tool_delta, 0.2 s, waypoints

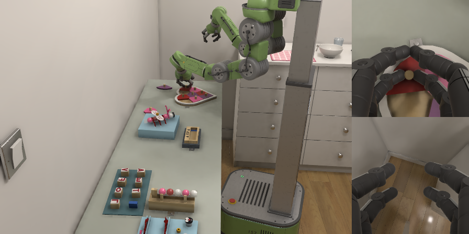R 218 686 2490, -15 77 62, 97 0 23, 35, tips 18 -26 146, 18 26 146, -18 26 147, -18 -26 147. L 59 847 2108, 20 77 60, 95 0 -32, 0, tips 18 5 146, 18 -8 146, -18 -14 147, -18 11 148. Base. Camera 899, 0 45 89, 100 1 0

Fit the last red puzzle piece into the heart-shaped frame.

R501501500500500500499t500500500i500500500m500500500r500500500 L496499507500500500500t500497499i500503498m500507498r500493497 B499500500
